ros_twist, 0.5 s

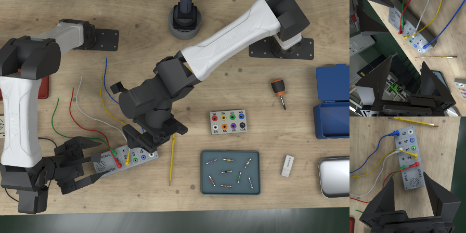R 424 -208 77, -13 49 -86, 94 35 6, 75. L 369 -98 127, 66 -11 -74, -50 67 -54, 75. Camera 453 -12 1000, -16 -1 -99, -5 100 0

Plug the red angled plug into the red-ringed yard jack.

right_twist: {linear: {x: -0.060, y: -0.010, z: 0.075}, angular: {x: 0.01, y: -0.08, z: 0.00}}
right_gripper: {position: 0.075}
left_twist: {linear: {x: -0.016, y: 0.020, z: 0.009}, angular: {x: 0.00, y: 0.00, z: 0.00}}
left_gripper: {position: 0.075}
